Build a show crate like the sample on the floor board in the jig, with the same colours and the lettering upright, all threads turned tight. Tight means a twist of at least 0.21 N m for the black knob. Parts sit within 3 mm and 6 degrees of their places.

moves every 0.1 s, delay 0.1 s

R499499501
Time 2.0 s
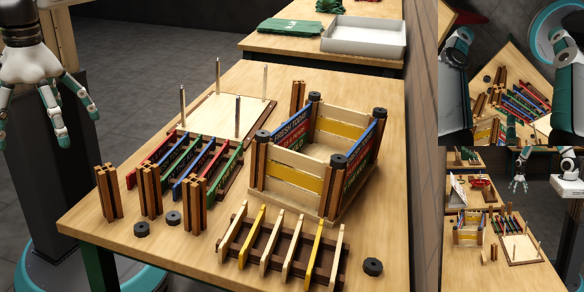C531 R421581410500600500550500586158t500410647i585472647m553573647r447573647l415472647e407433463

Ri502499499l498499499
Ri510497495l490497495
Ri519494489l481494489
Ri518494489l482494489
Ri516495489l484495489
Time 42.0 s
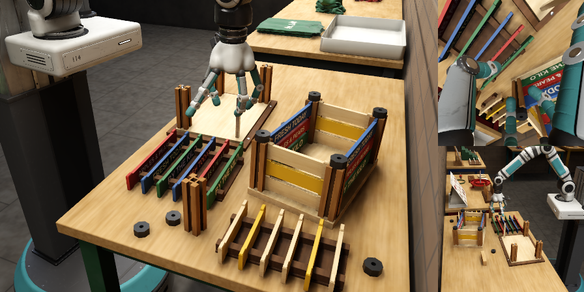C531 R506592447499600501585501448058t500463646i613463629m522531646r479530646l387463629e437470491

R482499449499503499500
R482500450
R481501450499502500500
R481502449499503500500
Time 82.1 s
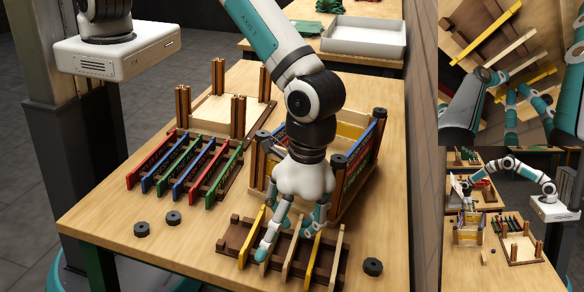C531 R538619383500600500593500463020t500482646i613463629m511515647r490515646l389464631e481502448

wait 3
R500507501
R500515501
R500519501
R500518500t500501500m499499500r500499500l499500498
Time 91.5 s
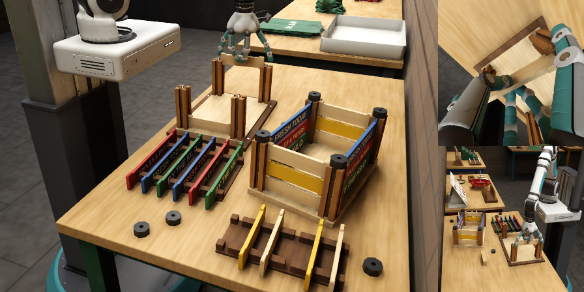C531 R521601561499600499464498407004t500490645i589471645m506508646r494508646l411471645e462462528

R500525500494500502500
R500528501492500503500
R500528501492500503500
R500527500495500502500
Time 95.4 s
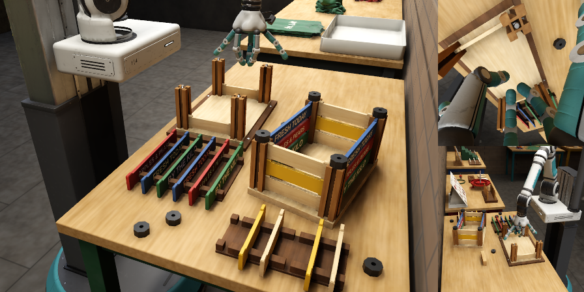C531 R526594533498599488486488402020t500482647i612464629m510515646r489515646l392465633e459459519

R506499445501487500500
R506499445501487499500
R507499445500486499500
R506499446500486500500
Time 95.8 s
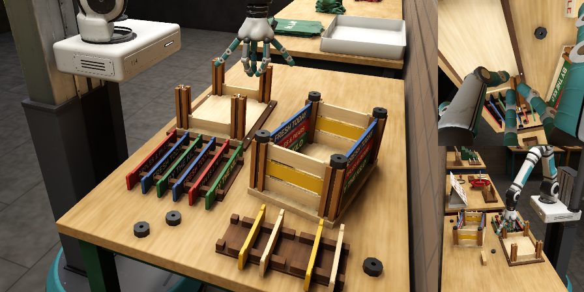C531 R529594509500599490507490401020t500482647i612464629m510515646r489515646l392465633e458458511

R506500446501487500500
R507500445501487500500
R507499445500486500500
R507499445500486500500
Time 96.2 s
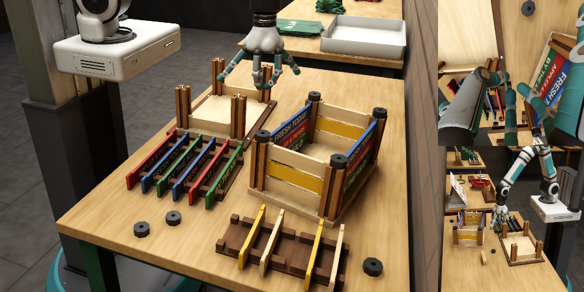C531 R532594488502600492524492403020t500482647i612464629m510515646r489515646l392465633e460459504

R506499445500486500500
R506499445500486500500
R506499446501486500500
R506499446501487500500
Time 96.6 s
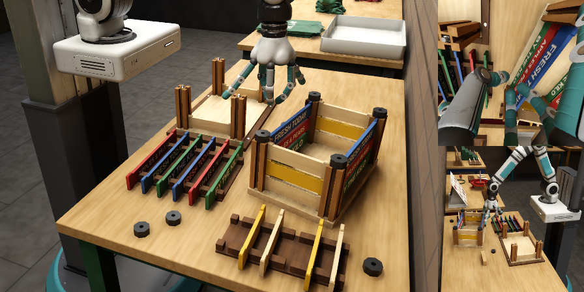C531 R536594461503600495546494412020t500482647i612464629m510515646r489515646l392465633e464462494

R506499445500487500500
R506499445500486501500
R506499445500486501500
R506500446500487500500
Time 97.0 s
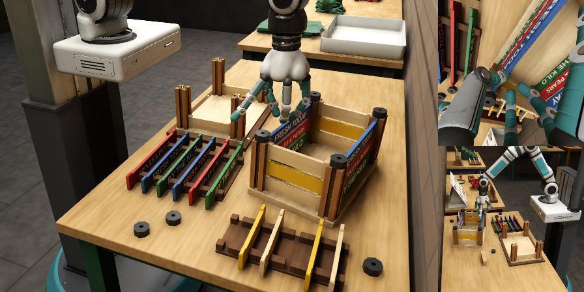C531 R539594440503600496562496421020t500482647i612464629m510515646r489515646l392465633e470467483

R506499446500487500500
R506499446500486501500
R507499446501486501500
R507499446501487500500
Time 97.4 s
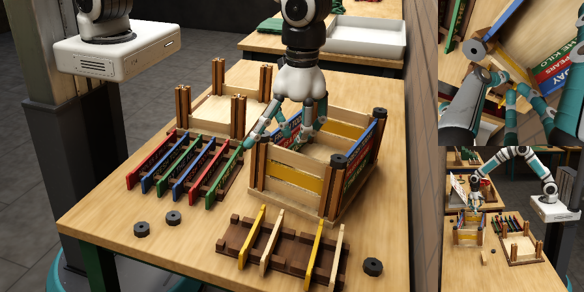C531 R542594416502600499577498436020t500482647i612464629m510515646r489515646l392465633e475476471

R506499446500487500500
R506499446500486501500
R507500446500486501500
R507500446499487501500
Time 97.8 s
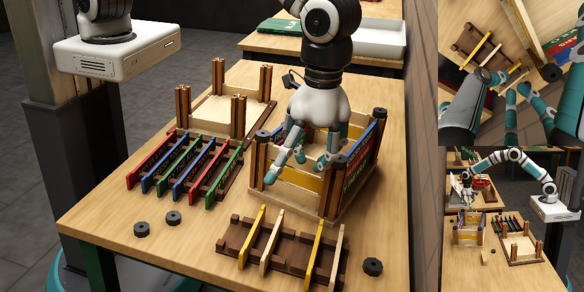C531 R546594392501600501588499453020t500482647i612464629m510515646r489515646l392465633e479489458

R505509457499490501500
R503528475500494500500
R501542490
R500547498499499499500
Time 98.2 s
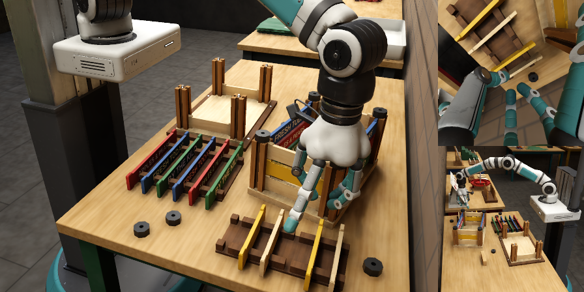C531 R547605379500600501593501463020t500482647i612464629m510515646r489515646l392465633e483505449

R500540501
R500528502
R500514501
R499505501
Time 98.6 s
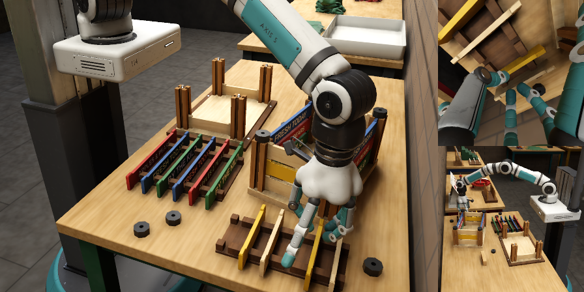C531 R548619379500600500593500463020t500482647i612464629m510515646r489515646l392465633e485512447

hold
hold
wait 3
R499498502
hold
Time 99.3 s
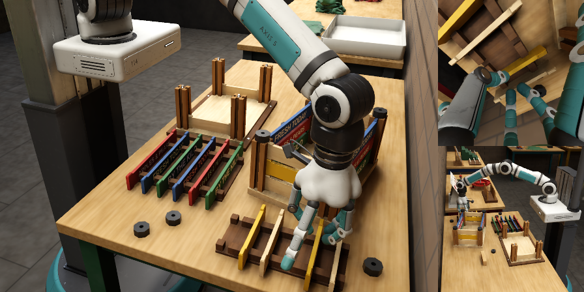C531 R548619379500600500593500463020t500482647i612464629m510515646r489515646l392465633e485511447

hold
hold
hold
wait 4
R500507501
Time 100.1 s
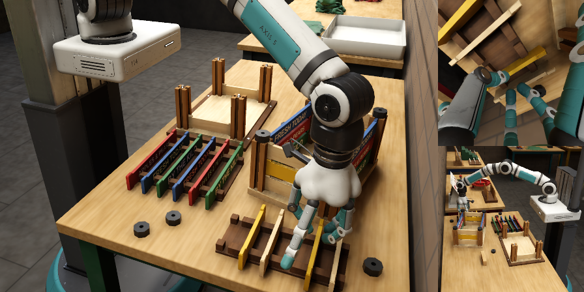C531 R547619380500600500593500463020t500482647i612464629m510515646r489515646l392465633e485511447

R499515501
R499519501
R499518500t500502500m500499500r501499500
R499515500t500505500m498496500r503497500
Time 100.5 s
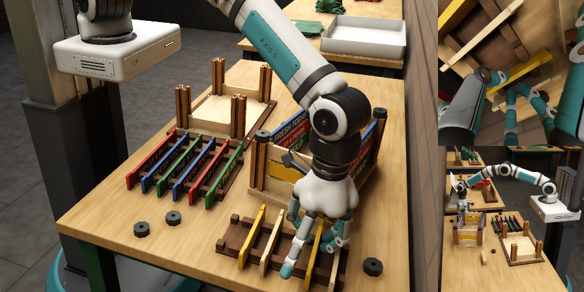C531 R547628380500600500593500463019t500483647i612464629m510515646r489514646l392465633e486516446

R500510500t500505500
R499505501t500505500m497496500r503496500
Rt500505500m497496500r503496500
Rt500505500m497496500r502496500
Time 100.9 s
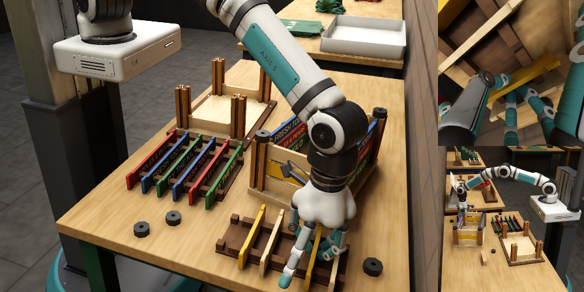C531 R547630380500600500593500463009t500489647i612464629m508511647r493511647l392465633e486518445

Rt500501500m498497500r503496500
R500497501t500506496m497495497r503496497
R500490501t500515490i498500502m492489491r508489492l498499499
R499479501t500523484i496501504m488484486r511484487l502500501
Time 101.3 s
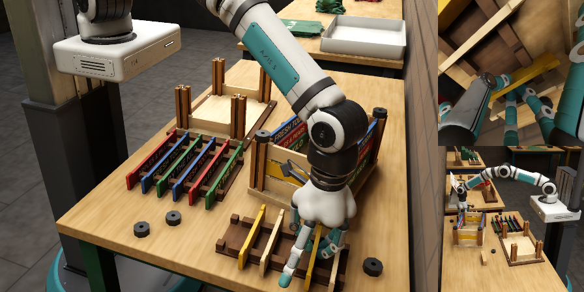C531 R548627380500600500593500463005t500490646i612464630m507509647r494509646l391465633e486517446

R499463501t500523484i494502505m488483486r512484487l505501504
R499450501i494502505l506502505
R499444502500503500500i494502505r511484487l506502505
R498444504500506501500i494502505l506502504
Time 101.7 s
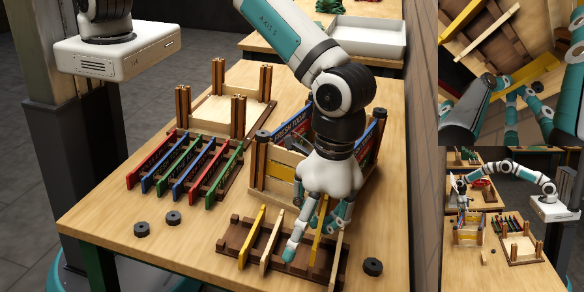C531 R547609380501600500592499461004t500491646i606465635m506509646r494509646l397466637e483505449

R498445509500509501500i494502504l503501502
R497448517500511500500i494502504l503501502
R496456528500512500500i494502504l504502503
R494465539501512500500i493502504
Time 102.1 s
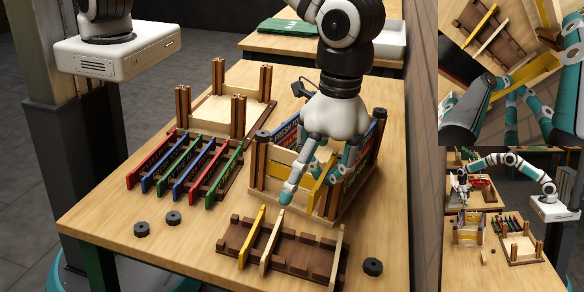C531 R546586389500600500584499445004t500491646i598468640m506509646r494509646l402468641e479490456

R493479548501512500500i493502504l503501502
R492492553500512500500i493502504l501500500
R492498555500512500500i494502503l499500499
R492499555501513500500l500500499
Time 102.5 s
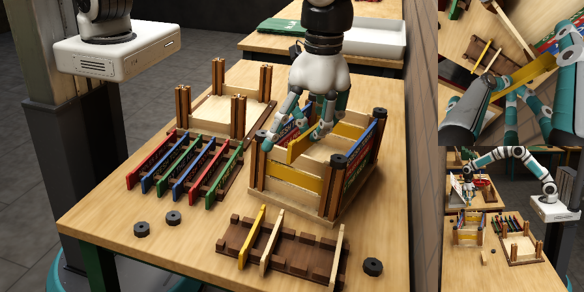C531 R543582409501600499574499433004t500491646i591470644m506509646r494509646l404469642e473475470

R491499555501513500500l503501501
R491499555501512500500
R492499554501512500500l506502503
R492499554501512500500
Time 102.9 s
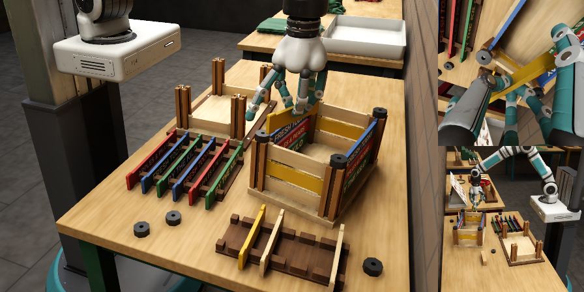C531 R540582433501600500559499420004t500491646i589471645m506509646r494509646l407470643e467466482

R492499554501512500500
R491499554501512500500
R491499554501512500500
R492499554501512500500
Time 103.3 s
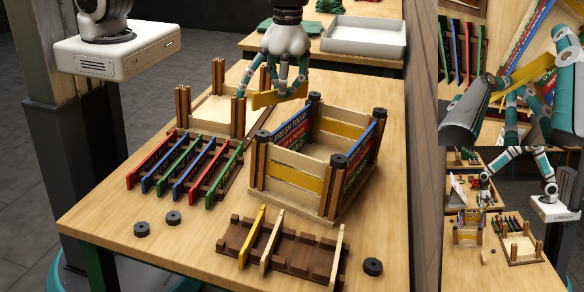C531 R536582457501600500544499410004t500491646i589471645m506509646r494509646l410471645e461460493

R492499554501512500500
R491499554501512500500
R491499554501512500500
R491499554501513500500
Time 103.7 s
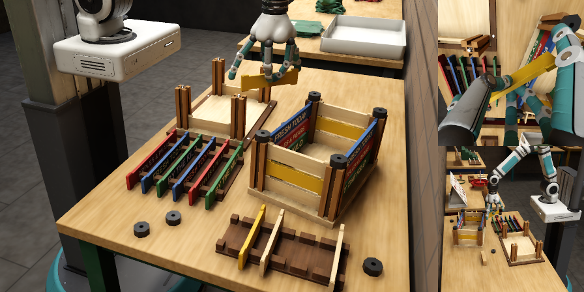C531 R533582482501600500526499404004t500491646i589471645m506509646r494509646l410471645e454457502

R492499554501513500500
R492499553501512500500
R491499553501512500500
R491499554501512500500
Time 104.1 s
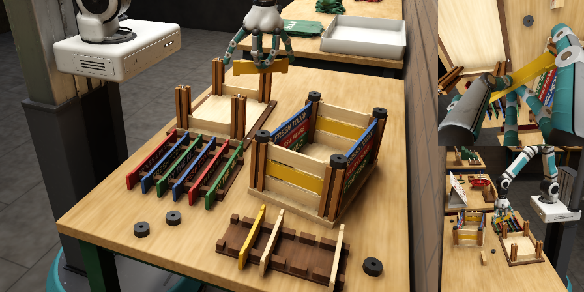C531 R529582506501600500507499400004t500491646i589471645m506509646r494509646l410471645e450455508

R491499554501512500500
R492499554501512500500m489483487r510483487
R492500554501513500500
R492501553501513500500
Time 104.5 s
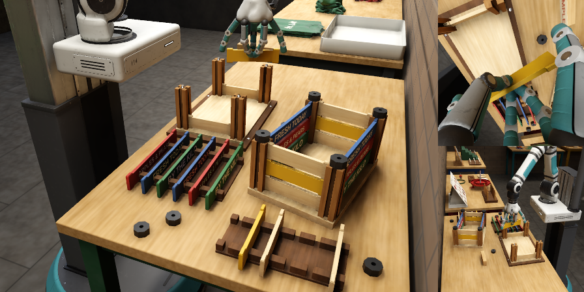C531 R526582530501600499489499401004t500491646i589471645m506509646r494509646l410471645e448455513

R492502553501512500500
R493503553501512500500
R493507551501512500500
R494512545501511500500
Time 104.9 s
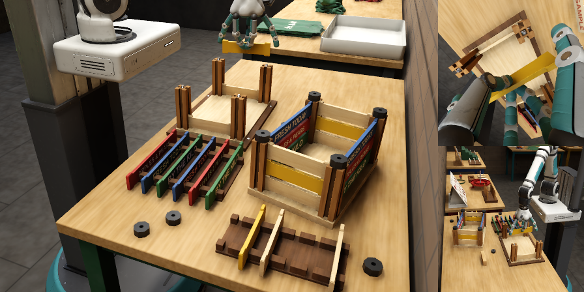C531 R522585556501600499468499405004t500491646i589471645m506509646r494509646l410471645e451456519

R496513530501507500500
R498512515501504500500
R499507505
hold
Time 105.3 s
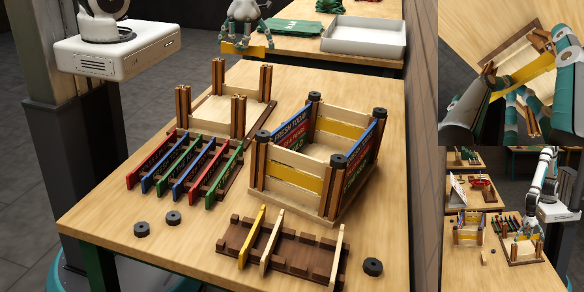C531 R521590562500600500463500407004t500491646i589471645m506509646r494509646l410471645e455458524

hold
hold
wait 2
R499499498
hold
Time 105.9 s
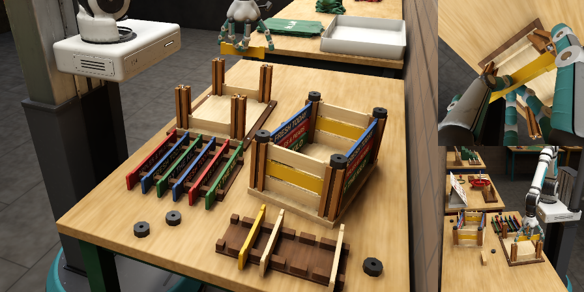C531 R521590562500600500463500407004t500491646i589471645m506509646r494509646l410471645e455458524

hold
hold
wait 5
R499505499499500497500
R499511499498500495500
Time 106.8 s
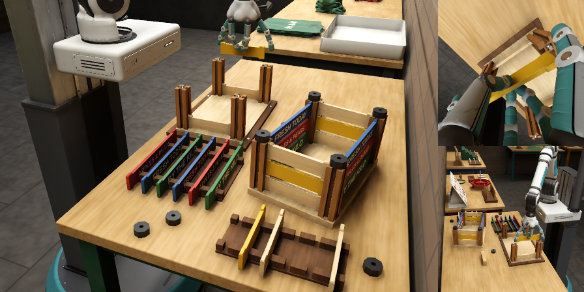C531 R521590562502600499463500407004t500491646i589471645m506509646r494509646l410471645e455458524

R498510499
R498507499
R499505499
R499503499
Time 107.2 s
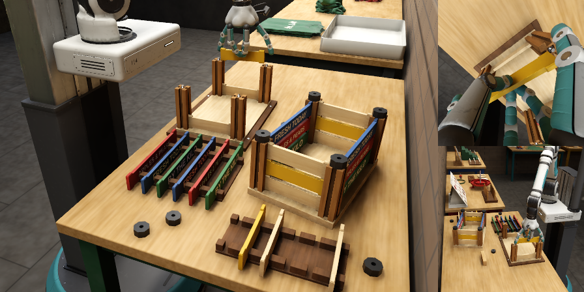C531 R521594562505600498463500407004t500491646i589471645m506509646r494509646l410471645e457459525

R498502500m490483487
R498503500
R499503499
R500503499
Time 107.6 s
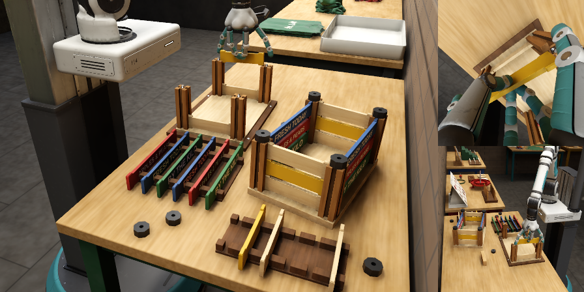C531 R521596562505600498463500407004t500491646i589471645m506509646r494509646l410471645e458460526

R500504499501500502500
R501504499502500504500
hold
R500500499
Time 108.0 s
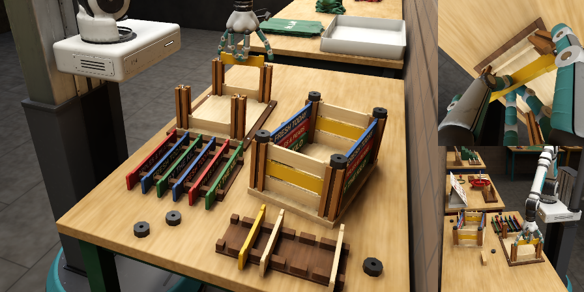C531 R522598562501600500463500407004t500491646i589471645m506509646r494509646l410471645e460461527

hold
hold
R499504500500500501500
R499509499
R499515499
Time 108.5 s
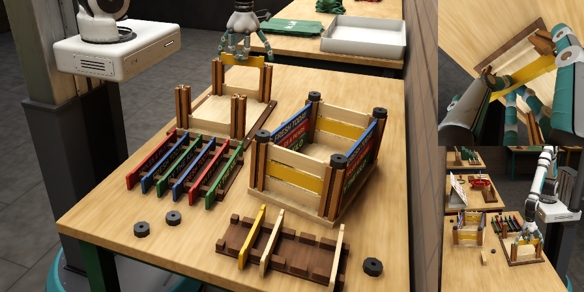C531 R521599562500600500463500407004t500491646i589471645m506509646r494509646l410471645e462462527

R499519500
R499521500495500502500
R500521501491500504500
R500521502491500504500
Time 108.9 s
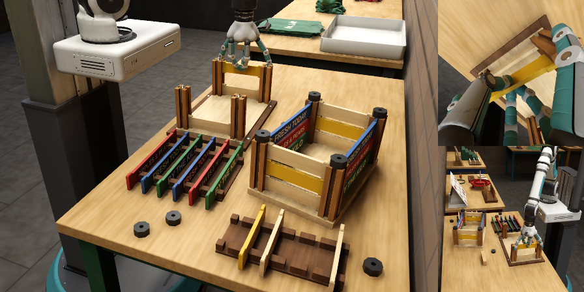C531 R521609562497600493463492407004t500491646i589471645m506509646r494509646l410471645e469467533

R500520501493500502500
R500514500t500521485m491482487r510482486
R499507500499500500500
hold
